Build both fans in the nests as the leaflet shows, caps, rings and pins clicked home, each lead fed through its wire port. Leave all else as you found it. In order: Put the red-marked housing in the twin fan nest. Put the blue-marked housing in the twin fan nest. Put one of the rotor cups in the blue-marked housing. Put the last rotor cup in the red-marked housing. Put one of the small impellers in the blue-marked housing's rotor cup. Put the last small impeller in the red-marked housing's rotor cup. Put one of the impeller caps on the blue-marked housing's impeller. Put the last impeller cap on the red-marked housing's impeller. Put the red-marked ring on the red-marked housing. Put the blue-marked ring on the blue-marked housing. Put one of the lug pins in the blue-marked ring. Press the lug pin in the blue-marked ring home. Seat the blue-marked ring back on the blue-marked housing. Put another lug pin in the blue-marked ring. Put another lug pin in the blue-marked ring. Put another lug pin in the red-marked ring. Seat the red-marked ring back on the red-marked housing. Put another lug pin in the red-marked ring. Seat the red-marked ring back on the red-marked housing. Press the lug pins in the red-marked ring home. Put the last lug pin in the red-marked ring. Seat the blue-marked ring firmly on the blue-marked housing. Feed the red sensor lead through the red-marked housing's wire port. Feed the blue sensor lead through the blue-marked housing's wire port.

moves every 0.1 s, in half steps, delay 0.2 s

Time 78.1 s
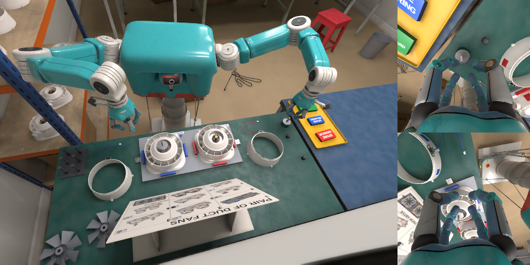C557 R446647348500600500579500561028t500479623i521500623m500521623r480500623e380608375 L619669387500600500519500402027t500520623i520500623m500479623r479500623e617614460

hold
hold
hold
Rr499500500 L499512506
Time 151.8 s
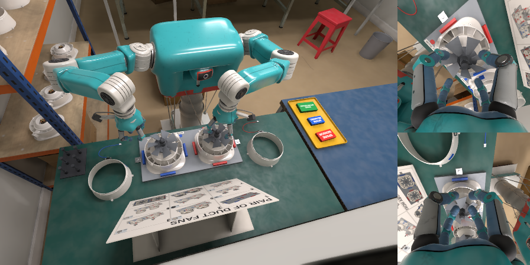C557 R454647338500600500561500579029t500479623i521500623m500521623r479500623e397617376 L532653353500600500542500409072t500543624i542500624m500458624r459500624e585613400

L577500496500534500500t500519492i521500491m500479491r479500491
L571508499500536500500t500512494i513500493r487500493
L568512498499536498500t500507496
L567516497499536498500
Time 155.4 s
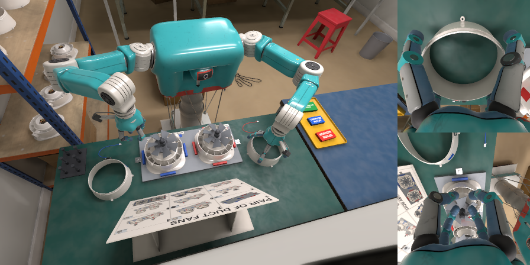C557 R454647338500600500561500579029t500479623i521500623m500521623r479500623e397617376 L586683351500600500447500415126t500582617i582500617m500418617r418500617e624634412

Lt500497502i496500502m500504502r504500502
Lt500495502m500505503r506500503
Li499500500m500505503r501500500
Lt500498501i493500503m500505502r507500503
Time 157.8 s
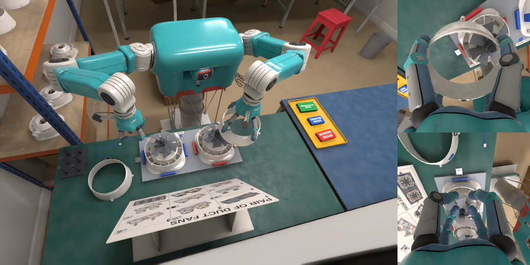C557 R454647338500600500561500579029t500479623i521500623m500521623r479500623e397617376 L546643352500600501411500455126t500575621i575500621m500426622r426500622e593608404

L456514503499520498500i461502506r538502506
L478514502498512501500i461502506r538502506
Li461502506r538502506
Li461502506r538502506
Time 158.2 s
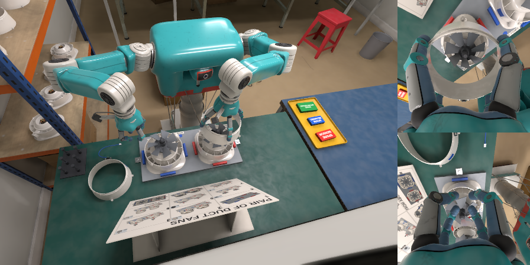C557 R454647338500600500561500579029t500479623i521500623m500521623r479500623e397617376 L531644353500600500403500476126t500575621i575500621m500426622r426500621e581608401

Li461502506r538502506
Li461502506m500534506r538502506
Li461502506r538502506
Lt500475506i461502506r538502506
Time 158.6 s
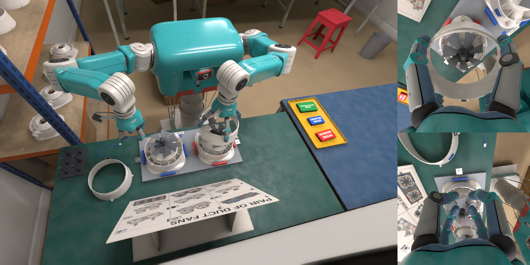C557 R454647338500600500561500579029t500479623i521500623m500521623r479500623e397617376 L530645353500600500403499478126t500575621i575500621m500426622r426500621e581609401

Li461502506r538502506
Li461503506r538503506
Lt500476506i461503506r538503506
Li461503506r538503506
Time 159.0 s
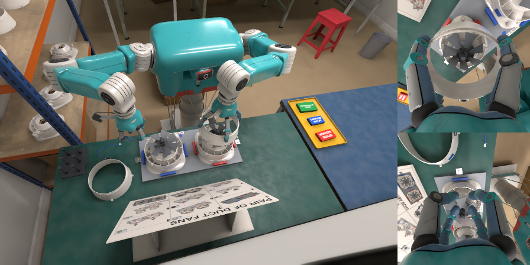C557 R454647338500600500561500579029t500479623i521500623m500521623r479500623e397617376 L530645353500600500403499478126t500575621i575500621m500426622r426500621e581609401

L500508503t500475506i461503506r538503506
L502526506i461503506r538503506
L505540506498500501500i461503506r538503506
L504548505i461503506r538503506
L500552503i461503506r538503506
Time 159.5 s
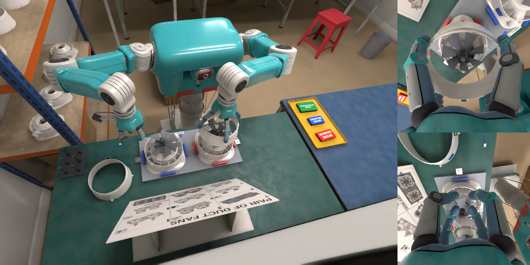C557 R454647338500600500561500579029t500479623i521500623m500521623r479500623e397617376 L530647353500600500403500478126t500575621i575500621m500426622r426500621e583610401

L500554500i461503506r538503506
L500548500i461503506r538503506
L498534501i461503506r538504506
L500524503i461504506r538504506
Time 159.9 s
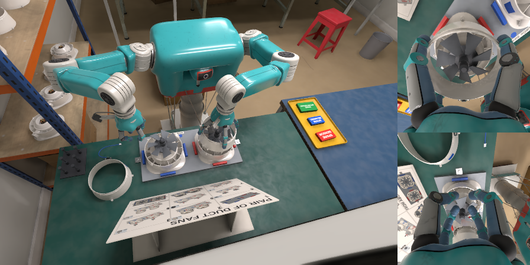C557 R454647338500600500561500579029t500479623i521500623m500521623r479500623e397617376 L531660354499600499403499478126t500575621i575500621m500426622r426500621e587616399

L500520503i461504506r538504506
L501520502i461504506r538504506
L501526502i461504506r538504506
L501528502t500476506m500537506r539500506
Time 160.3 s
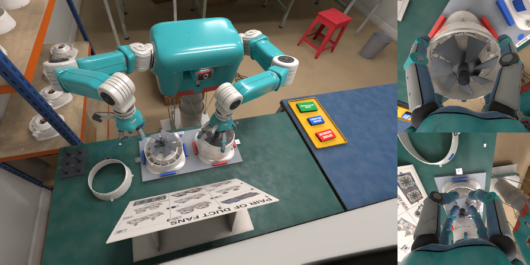C557 R454647338500600500561500579029t500479623i521500623m500521623r479500623e397617376 L530666354499600499403499478126t500575621i575500621m500426621r426500621e588620398

hold
hold
hold
L503516503
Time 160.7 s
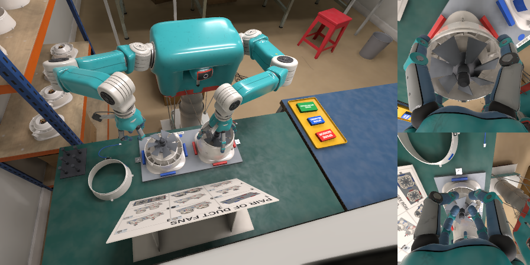C557 R454647338500600500561500579029t500479623i521500623m500521623r479500623e397617376 L530667354499600499403499478126t500575621i575500621m500426621r426500621e587620398

L503498503
L503490503
L503490503
L501494502
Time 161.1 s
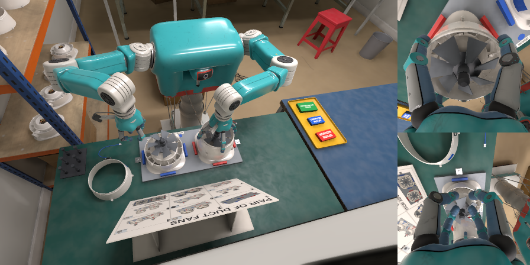C557 R454648338500600500561500579029t500479623i521500623m500521623r479500623e397618376 L530667354499600500403499478126t500575621i575500621m500426622r426500622e587620398

L501502502
L501504502
L501504502
hold
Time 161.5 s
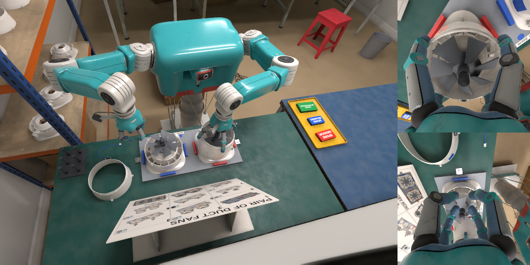C557 R454647338500600500561500579029t500479623i521500623m500521623r479500623e397617376 L530667354499600499403499477126t500575621i575500621m500426622r426500622e588620398

hold
hold
Rt500495502i505500502m500505502r495500502
Rt500473505i527500505m500527505r473500505
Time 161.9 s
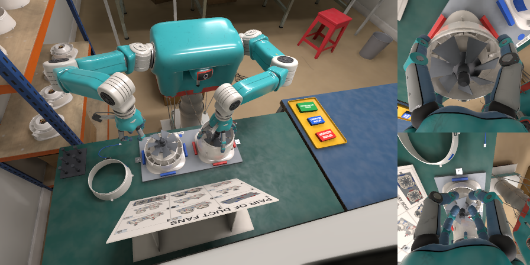C557 R454647338500600500561500579029t500479623i521500623m500521623r479500623e397617376 L530667354499600500403499477126t500575621i575500621m500426622r426500622e587620398

Rt500442496i558500496m500558496r442500496
Rt500430480i571500480m500571480r429500480
Rt500444472i560500470m500560470r440500470
Rt500469477
